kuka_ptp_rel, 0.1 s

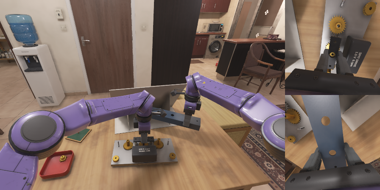R joints 115 19 50 50 96 102 -80, 643 -227 122, 0 0 -100, 93 -37 0, 62. L joints 112 2 59 63 98 92 -64, 563 -4 74, 0 0 -100, -100 -6 0, 25. Torso joints 574. Base. Camera 126 0 568, 86 0 -50, 0 -100 0

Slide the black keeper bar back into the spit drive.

R: GRIP(51.6)
L: PTP_REL {A1 -0.32, A2 -0.03, A3 -0.05, A4 0.01, A5 -0.09, A6 -0.32, A7 0.20}
L: GRIP(0.0)
